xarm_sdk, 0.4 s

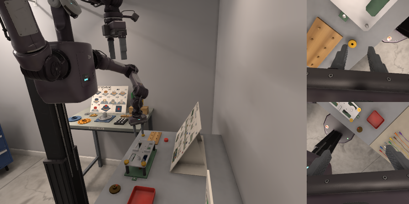R 334 -137 606, 0 0 -100, 59 -81 0, 110. L 331 172 101, 0 1 -100, -89 -46 0, 39. Base. Camera 520 -807 622, -8 95 -30, 100 7 -5
right.set_servo_cartesian([333.7, -136.6, 605.6, 179.9, 0.0, 36.3])
right.set_gripper_position(850)
left.set_servo_cartesian([331.4, 171.5, 101.3, -179.9, 0.4, -62.4])
left.set_gripper_position(302)
base.move(0.0, 0.0, 0.0)

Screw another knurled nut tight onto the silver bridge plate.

right.set_servo_cartesian([333.5, -136.3, 605.6, 179.9, 0.0, 36.3])
left.set_servo_cartesian([333.1, 193.6, 86.9, -179.8, 0.1, -45.0])
base.move(0.0, -0.1, 0.0)
